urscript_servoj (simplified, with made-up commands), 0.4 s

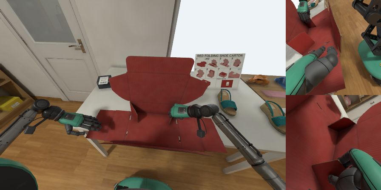R joints 18 37 -25 106 60 -61 -61, 478 -133 843, 37 -1 -93, 15 99 5, 0, tips 15 44 123, 19 58 126, 5 52 126, -13 48 122, -28 48 108. L joints -14 50 18 101 90 -91 -77, 316 379 844, -11 -3 -99, -21 98 -1, 44, tips 56 -91 68, 27 -146 94, 5 -153 101, -18 -145 98, -38 -124 84. Torso joints 297. Base. Head 7 39. Camera 115 11 1357, 72 10 -69, 12 -99 -1
right: servoj([0.3059, 0.6381, -0.4439, 1.8518, 1.0479, -1.0569, -1.0710])
right: rq_move(255)
right: set_thumb([0.015, 0.044, 0.123])
right: set_index([0.019, 0.058, 0.126])
right: set_middle([0.005, 0.052, 0.126])
right: set_ring([-0.013, 0.048, 0.122])
right: set_little([-0.028, 0.048, 0.108])
left: servoj([-0.2384, 0.8778, 0.3092, 1.7583, 1.5768, -1.5935, -1.3428])
left: rq_move(139)
left: set_thumb([0.056, -0.091, 0.068])
left: set_index([0.027, -0.146, 0.094])
left: set_middle([0.005, -0.153, 0.101])
left: set_ring([-0.018, -0.145, 0.098])
left: set_little([-0.038, -0.124, 0.084])
set_torso([0.297])
set_base([0.000, 0.000, 0.0000])
set_head([0.1244, 0.6847])

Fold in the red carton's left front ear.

right: servoj([0.3093, 0.6302, -0.4543, 1.8212, 1.0475, -1.0536, -1.0875])
right: set_thumb([0.019, 0.074, 0.107])
right: set_index([0.020, 0.037, 0.117])
right: set_middle([0.005, 0.040, 0.120])
right: set_ring([-0.012, 0.044, 0.120])
right: set_little([-0.027, 0.048, 0.108])
left: servoj([-0.4222, 0.8504, 0.4112, 1.7515, 1.6340, -1.6904, -1.1889])
left: rq_move(138)
left: set_thumb([0.054, -0.091, 0.068])
left: set_middle([0.005, -0.154, 0.101])
left: set_little([-0.038, -0.123, 0.084])
set_base([0.000, 0.000, 0.0003])
